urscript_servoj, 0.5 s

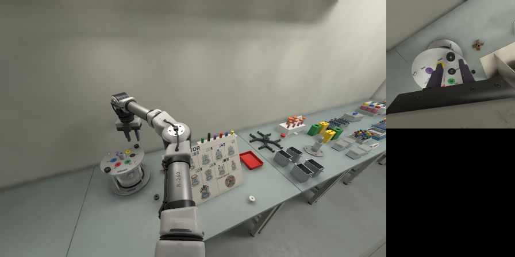R joints 21 100 -89 57 -82 96 49, 895 86 250, 0 0 -100, -22 -97 0, 38. Torso joints 689. Base. Camera 255 -32 699, 78 -28 -56, -34 -94 0
servoj([0.3696, 1.7462, -1.5610, 0.9893, -1.4269, 1.6726, 0.8537])
rq_move(167)
set_torso([0.689])
set_base([0.000, 0.000, 0.0000])

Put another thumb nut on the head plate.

servoj([0.3693, 1.7452, -1.5614, 0.9869, -1.4271, 1.6721, 0.8514])
set_base([-0.077, 0.062, 0.0001])
